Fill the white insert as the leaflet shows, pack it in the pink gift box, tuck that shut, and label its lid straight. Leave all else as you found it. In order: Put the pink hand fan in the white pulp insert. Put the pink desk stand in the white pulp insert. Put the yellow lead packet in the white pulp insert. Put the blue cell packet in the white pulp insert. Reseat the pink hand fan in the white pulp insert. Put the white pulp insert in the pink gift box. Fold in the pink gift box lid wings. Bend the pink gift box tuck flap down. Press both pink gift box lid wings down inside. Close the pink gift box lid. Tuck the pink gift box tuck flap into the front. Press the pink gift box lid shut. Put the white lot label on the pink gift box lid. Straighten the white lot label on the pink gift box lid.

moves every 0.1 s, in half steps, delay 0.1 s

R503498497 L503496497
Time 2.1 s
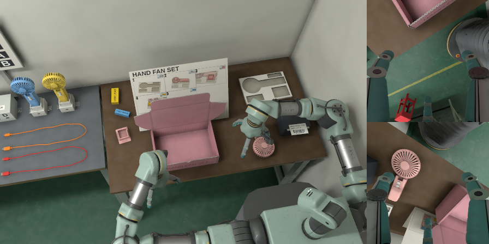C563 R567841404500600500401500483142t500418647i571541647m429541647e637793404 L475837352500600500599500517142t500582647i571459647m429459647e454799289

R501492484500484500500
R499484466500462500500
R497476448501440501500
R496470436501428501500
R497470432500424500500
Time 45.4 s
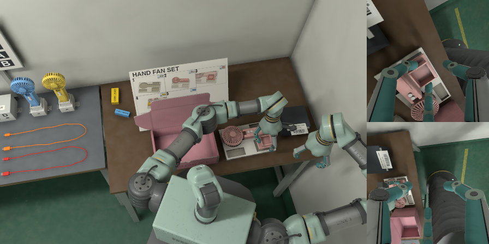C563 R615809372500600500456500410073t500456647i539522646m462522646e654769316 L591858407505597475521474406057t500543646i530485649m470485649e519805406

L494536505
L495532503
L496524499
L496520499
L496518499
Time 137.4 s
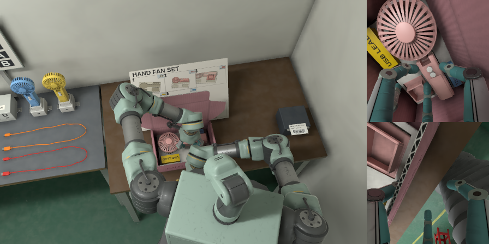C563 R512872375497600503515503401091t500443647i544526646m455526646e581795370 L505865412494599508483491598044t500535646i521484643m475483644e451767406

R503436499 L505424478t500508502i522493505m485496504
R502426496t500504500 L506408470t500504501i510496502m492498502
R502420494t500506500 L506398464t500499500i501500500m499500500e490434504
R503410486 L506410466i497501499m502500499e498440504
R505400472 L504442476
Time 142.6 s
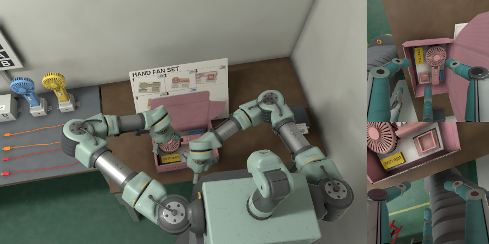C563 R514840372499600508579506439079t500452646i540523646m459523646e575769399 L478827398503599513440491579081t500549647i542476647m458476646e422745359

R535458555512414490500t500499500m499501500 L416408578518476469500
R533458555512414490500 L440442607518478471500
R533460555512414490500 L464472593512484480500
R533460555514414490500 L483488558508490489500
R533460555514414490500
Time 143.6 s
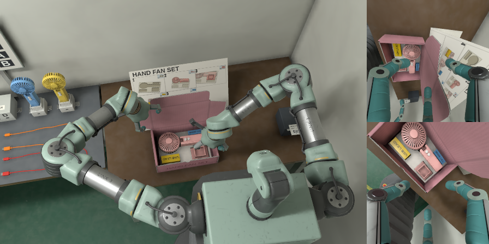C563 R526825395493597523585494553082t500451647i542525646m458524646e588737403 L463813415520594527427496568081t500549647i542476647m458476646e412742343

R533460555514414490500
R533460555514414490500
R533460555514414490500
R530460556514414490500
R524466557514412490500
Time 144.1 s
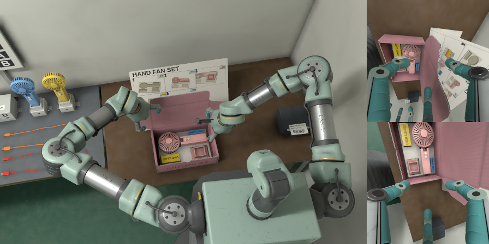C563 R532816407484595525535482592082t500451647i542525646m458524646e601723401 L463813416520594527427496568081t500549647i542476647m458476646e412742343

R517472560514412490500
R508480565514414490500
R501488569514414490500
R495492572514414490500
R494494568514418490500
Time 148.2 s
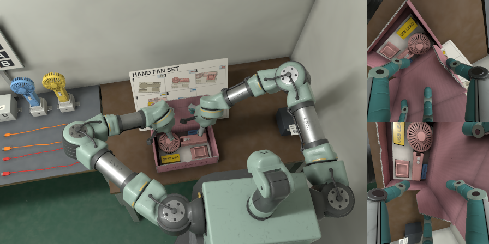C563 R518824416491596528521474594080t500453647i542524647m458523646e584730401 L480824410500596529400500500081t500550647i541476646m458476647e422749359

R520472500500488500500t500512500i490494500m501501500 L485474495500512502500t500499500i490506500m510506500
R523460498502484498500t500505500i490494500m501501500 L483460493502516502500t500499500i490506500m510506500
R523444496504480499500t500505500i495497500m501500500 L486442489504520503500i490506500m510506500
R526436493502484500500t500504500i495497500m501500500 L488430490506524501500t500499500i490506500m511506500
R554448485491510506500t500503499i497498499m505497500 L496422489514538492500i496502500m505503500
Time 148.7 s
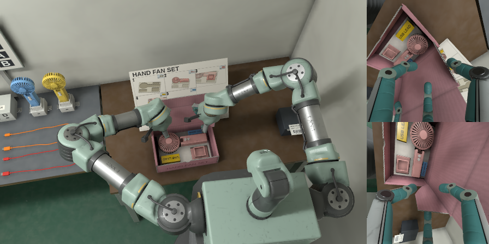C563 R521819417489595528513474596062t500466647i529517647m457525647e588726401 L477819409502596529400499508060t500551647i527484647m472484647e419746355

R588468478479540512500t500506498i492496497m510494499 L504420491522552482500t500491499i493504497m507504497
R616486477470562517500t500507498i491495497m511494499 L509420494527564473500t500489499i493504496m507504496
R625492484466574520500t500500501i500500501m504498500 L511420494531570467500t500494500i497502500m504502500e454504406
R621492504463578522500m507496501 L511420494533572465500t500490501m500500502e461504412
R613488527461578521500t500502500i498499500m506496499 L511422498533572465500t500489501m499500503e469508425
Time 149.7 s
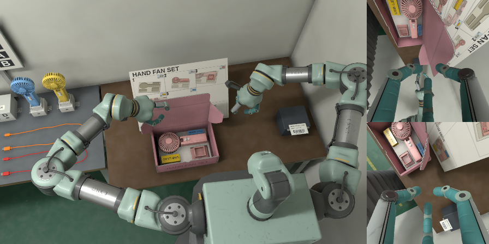C563 R556810423478598502579516559037t500474646i521512645m476514646e632730397 L480791410561571534442511581029t500526647i518490646m482490646e406746330

R455490557466576520500i502501501 L489494571533570465500t500489497i490506495m510506495e544574594
R418494546464576520500 L491498557528556471500t500496500i501499500m498499500
R395498538464576520500 L495496536t500497499i497502499m502502499
R410498524472560517500 L500494512510514490500t500501502i506497503m494496503
R443496510484538511500 Lt500500501
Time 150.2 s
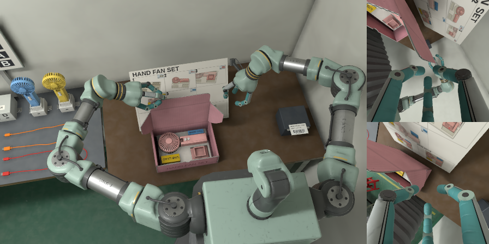C563 R547809435464593493593537506044t500471646i526515647m474515647e626738401 L478789422584552515481502598020t500521646i514492645m486492645e412758344

Li504498501
R494496497
Lm499500500
hold
hold
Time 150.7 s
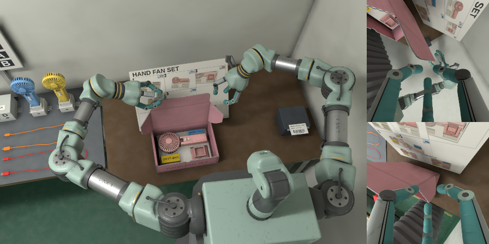C563 R539808437458591493591541488044t500471646i526515647m474515647e622740402 L478788422586550514483500599025t500521647i518490646m482490647e413758344

L516528501
L530554502
L536564501
L532554502
L522534500
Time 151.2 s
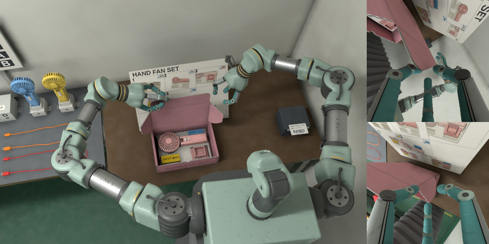C563 R539809437458591493591541488044t500471646i526515647m474515647e622740402 L481795423586550514483501599026t500521647i518490646m482490647e414761345

hold
hold
hold
hold
Lt500496500i497502500m504502500
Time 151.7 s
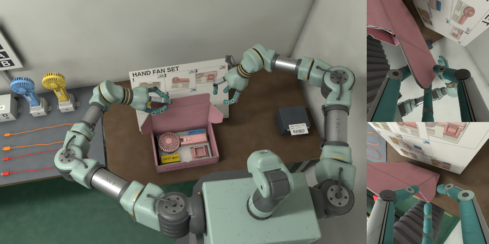C563 R539809437458591493591541488044t500471646i526515647m474515647e622740402 L484800423586550514483500599026t500521647i518490646m482490647e415763346

Lt500495500i496502500
Lt500495500i496502500m504502500
Lt500495500i496502500m504503500
Lt500495500i496502500m504503500
Lt500495500i496502500m504503500
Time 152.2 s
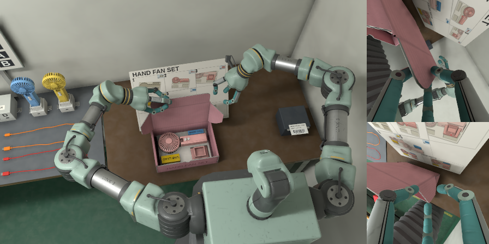C563 R539809437458591493591541488044t500471646i526515647m474515647e622740402 L484800423586550514483500599014t500514647i514492647m487492647e415764346

Lt500495500i496503500m505502500
Lt500495500i496503500m505502500
Lt500500499i496503500m505503500
Lt500501499i500500499m506504499
Lt500493497i494504496m507505496
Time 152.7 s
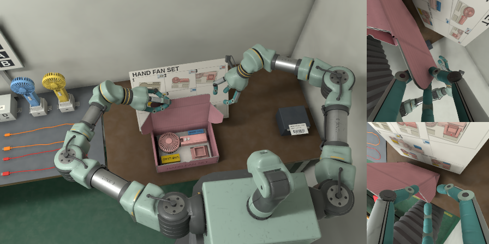C563 R539809437458591493591541488044t500471646i526515647m474515647e622740402 L483800423586550514483500599005t500511647i509495647m492494648e415763346

Lt500483492i483510488m517510487
Lt500475486i474515480m525515478
Lt500475484i473516477m527517475
L501498494504500501500
L504500480516500503500i474516478m526518476
L507504465531500506500
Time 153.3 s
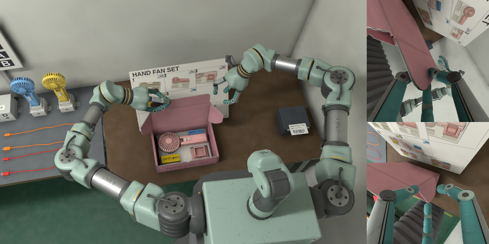C563 R539809437458591493591541488044t500471646i526515647m474515647e622740402 L484800423586550515483500599000t500508646i506495645m495495646e415764346

L509510449549500509500
L509516443563500510500
L509526443571500511500m525517477
L510536447577500512500m526516476
L509546453579500515500
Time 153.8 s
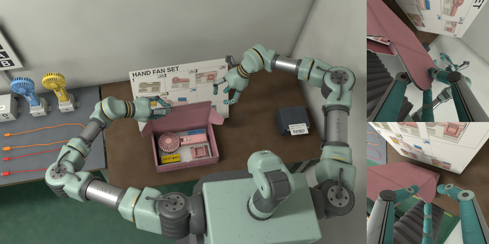C563 R539808436458591493591541488044t500471646i526515647m474515647e621740402 L485801415583547531484467593000t500508646i505495645m494496646e409765333

L508554459579500515500
L508562469577500514500
L506564479573498513500i478515481
L504568489573498513500
L503562494573498513500i478514480
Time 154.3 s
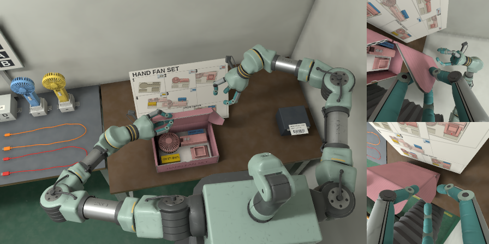C563 R539809436458591493591541488044t500471646i526515647m474515647e621741402 L486809408580529553490419558000t500510647i504497644m494497645e407777316

L503560496575498514500
L502556498577498512500i476514479
L501554504577498512500
L499552508573496511500m526517477
L498546512565496510500
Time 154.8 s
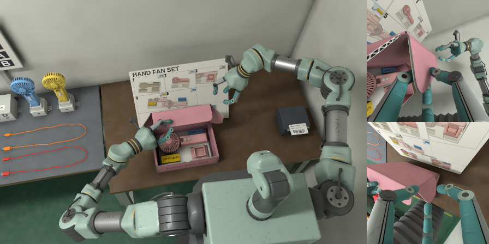C563 R539808437458591493591541488044t500471646i526515647m474515647e621740402 L486819409578504562498400509000t500510647i505498644m495495645e421805305

L499540514557498511500
L500530512541498508500
L499520508526498505500
L500512502
hold
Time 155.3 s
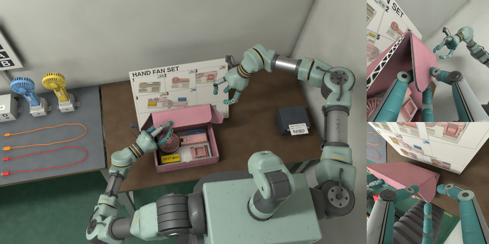C563 R539809437458591493591541488044t500471646i526515647m474515647e621741402 L486824411577488562503403477000t500510647i505498644m496495645e432817305

hold
L500506498498500502500
hold
L500504498494500501500t500480489i480510485m520514484
R494504497 L501492492474500497500t500493497i493504496m507505496
R489508496 L503480484452500495500t500501500i501500500m499500500
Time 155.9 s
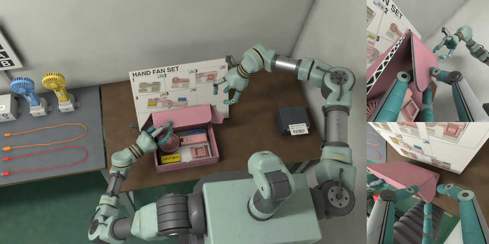C563 R539809437458591493591541488044t500471646i526515647m474515647e621740402 L486824411577487562503403476000t500510647i506498645m496495646e433817305

R487506495 L504466480434500492500t500502500i501499500m498499500
R492502497 L506458481429500489500t500502499i502498499m497499499
L507454485429500489500t500502499i503498499m497498499
L506452487433500490500t500510499i511493501m488495500
L505452487439500491500t500519498i517489502m482492501
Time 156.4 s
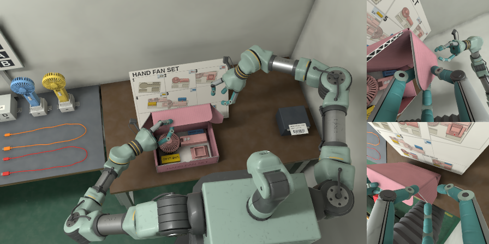C563 R537810437458591493591541488044t500471646i526515647m474515647e620741402 L487817408578512562496403523012t500518647i511495644m491492645e415795308

L500450480447500492500t500520498
L485454459462498495500t500512499m489495501
L468458443480500500500t500500501
L449464458489512516500t500495501i502498500
L433470488490524535500m499500500
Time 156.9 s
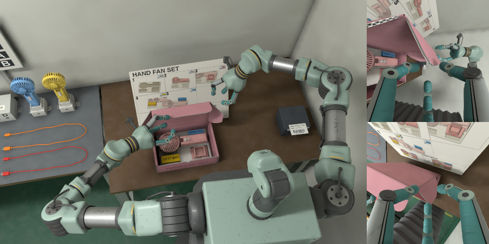C563 R537810437458591493591541488044t500471646i526515647m474515647e620741402 L484810402578524558493412546045t500534646i525486646m475485647e407777308

L419472520487532550500
L410478536485536560500t500499500
L409482542484536564500
L412484547484536566500
L427490556482536566500
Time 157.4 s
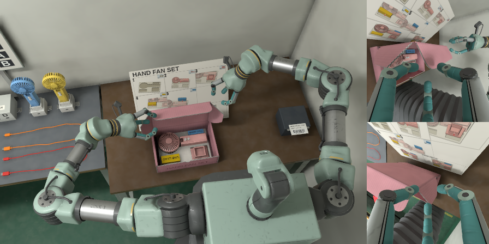C563 R537810437458591493591541488044t500471646i526515647m474515647e620741402 L466806406573559534539423550044t500530646i526485646m474485647e405765318

L443498567482538566500
L463508579482538566500
L480514588484538564500
L493512572489530551500
hold
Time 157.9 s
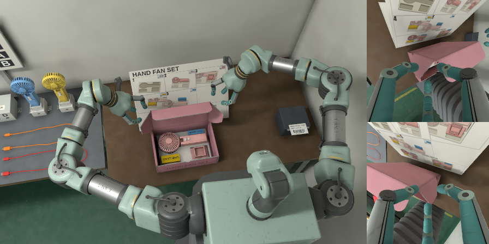C563 R537810437458591493591541488044t500471646i526515647m474515647e620741402 L456809419550586511575451544044t500530646i526485646m474485647e412764340

L501500514497508516500
hold
hold
hold
R502522498 L504522499
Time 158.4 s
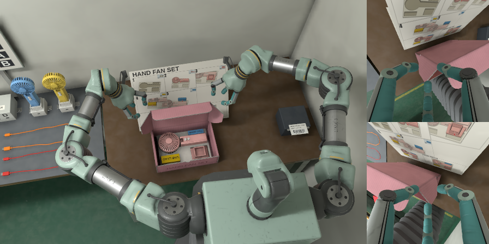C563 R537810436458591493591541488044t500471646i526515647m474515647e620741402 L455810423542591507582459541044t500530646i526485646m474485647e416761349

R502546498 L504544499
R502558498 L504556499
R499552496 L507550497
R482534487 L524534492
R464518475 L545516488
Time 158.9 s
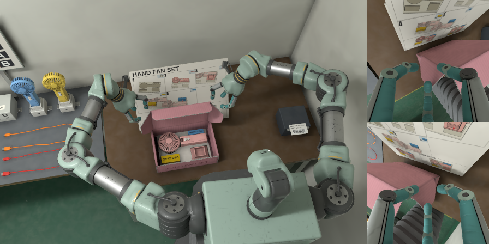C563 R537818437458591493591541488044t500471646i526515647m474515647e619746403 L456818423542591507582459541044t500530646i526485646m474485647e417765349

R452506465 L560506483
R452502461 L563500479
R467500469m500499500 L548500482
R483498481
Rm499496500 Lm498503500
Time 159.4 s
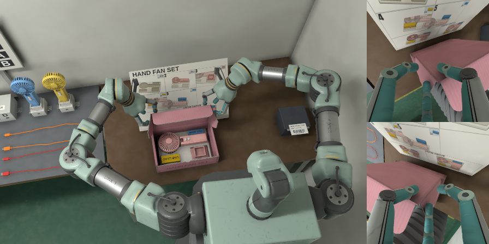C563 R529820431459591493591540488044t500471646i526515647m475518646e614747404 L465820420541591507582460541044t500530646i526485646m476482646e417767349

Rm498496500
Rm497495500 Lm497505500
L505498497
Rm497494501 Lm497506500
Rm497494501 Lm497506500
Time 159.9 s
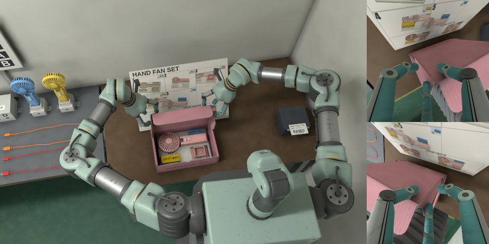C563 R528820430459591493591540488044t500471646i526515647m475518646e614747404 L466820420541591507582460541044t500530646i526485646m475482646e417768349

Rm497493501 Lm497506500
Rm497494500 Lm497506500
Rm497494500 Lm497507500
hold
Rm497494499
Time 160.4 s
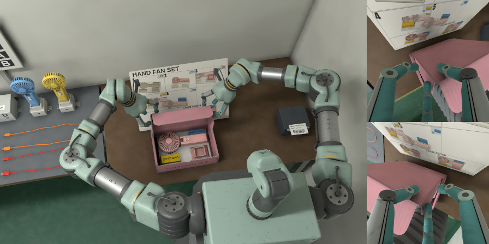C563 R528820430459591493591540488044t500471646i526515647m475516647e614747404 L466820420541591507582460541044t500530646i526485646m474484646e417768349

hold
Rm497494499 Lm497507500
hold
R500498490m497494500 L508500489
R500504476 L511504476
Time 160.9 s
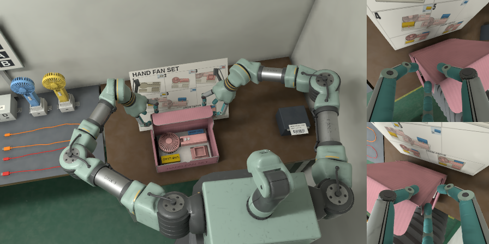C563 R528821430459591493591540488044t500471646i526515647m474515646e614747404 L466820420541591507582460541044t500530646i526485646m474485647e417768349

R502514458m497494500 L514514458
R505524440 L516524444
R508536432 L516536434
R511546431 L517544432
R509542443 L513542443m498503500
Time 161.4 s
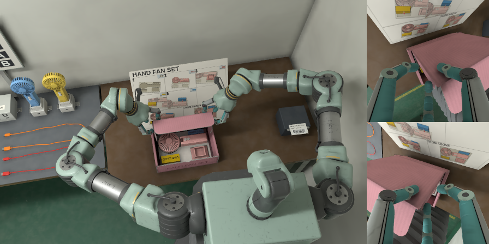C563 R529825422459591493591541488044t500470646i526515647m473513647e617748403 L468825411541591507582460541044t500530646i526485646m473487646e415769344

R505528462 L509528463
R504514480m499497500 Lm498502500
Rm499498500 Lm499501500
hold
Rt500499501 Lm499500500
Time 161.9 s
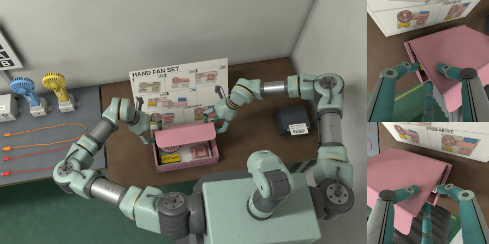C563 R530830416458591493591541488044t500470646i526515647m473513646e618751403 L469830406541591507582460541044t500530646i526485646m473487646e413772339

Rm500499500
hold
Rm500499500
Rm500499500 Lm499501501
Rm501500500
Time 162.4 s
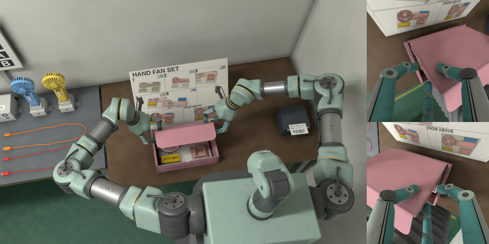C563 R530830416458591493591541488045t500470647i526515647m473514647e618751403 L469830406542591507582460541044t500530646i526485646m473486646e413772339

R502508490 L503506492m500501501
R504526478t500500499 L506526479
R506544467 L508542467m500501500
R507550461t500501499e496530499 L509548461
R508544467e496524499 L508542467
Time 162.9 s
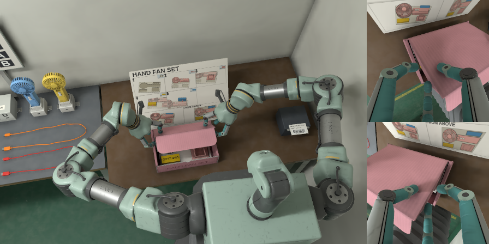C563 R530834413458591493591541488046t500469646i526515647m474516647e619753403 L470834403541591507582460541045t500530646i526485646m473484647e412773337

R506528477 L506526477m501503499
Rt500502500
Rm500496499
Rm500495499 Lm500504499
Lt500499500
R502498498t500499500i503502500m496497500 Lm500505499
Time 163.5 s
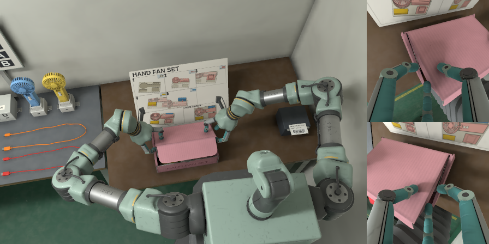C563 R531839410458591493590541488046t500469647i526515647m474517647e619755403 L470838399542591507582459541045t500531647i526485646m474483647e412775334

R509490506t500489500i511506500m488502500
R516480515t500477499i518510500m478508499
R519462530t500476499i519511499m472512498 Lt500498500m500506499
R517446540500502500500t500486500i513508500m477510498
R511428530500522498500m493506500
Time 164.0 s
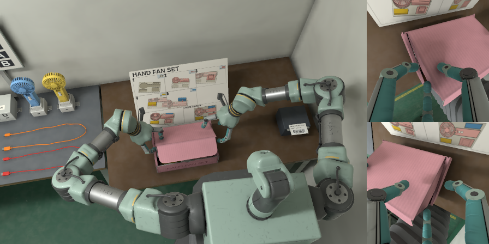C563 R533836413458591493591541488089t500446646i543525647m452525646e620754403 L470838399542591507582459541045t500531647i526485646m474484647e412775334

R502418513501546496500m503501501
R483426483503564494500t500501500i501500500m506499501e487444502
R465444459503572492500m505499501e460458507 Lm500506499
R448464438503576492500e431474512 Lt500498500
R438474430501578492500e400484514
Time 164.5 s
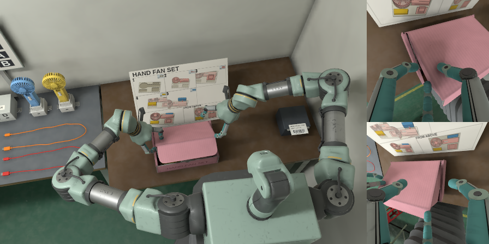C563 R531823413462592508583538459094t500445647i548527647m452528647e620744403 L470838399542591507582459541045t500531647i526485646m474485646e412775334

R433480424501580492500 Le505508505
R429482422503580492500 Lt500497499
R429486420503580492500
R429484420503580492500 Lm501505500
R429482420503580492500
